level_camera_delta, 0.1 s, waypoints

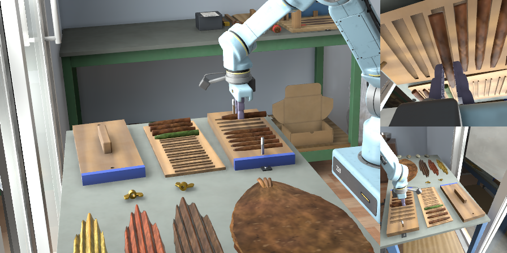R 108 557 1638, 0 100 0, 15 0 -99, 15. Camera 627, -2 34 94, 100 5 0

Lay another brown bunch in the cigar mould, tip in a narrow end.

R501530498500498500497
